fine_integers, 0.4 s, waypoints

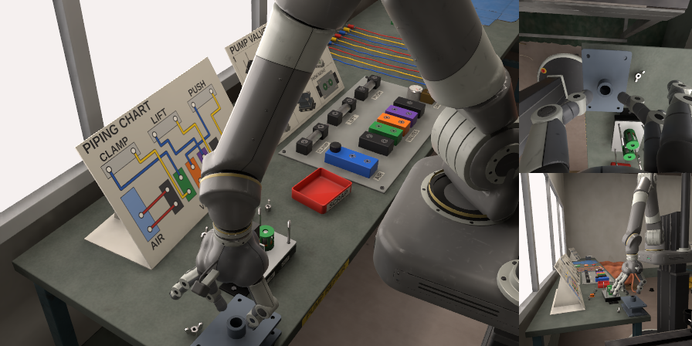R 358 244 889, 0 0 -100, 100 -9 0, 43, tips 0 -34 176, 30 109 169, 0 32 179, -30 106 171. Camera 7 796 1671, 39 -70 -60, -88 -48 0
35835,24377,88922,-23194,-21179,-47,4279,0,-3415,17605,3034,10931,16898,0,3194,17857,-3035,10642,17065

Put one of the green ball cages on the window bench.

39555,11284,90017,-23195,-21179,17,4738,0,-3654,17605,3034,12445,15673,0,3441,17856,-3034,12449,15699
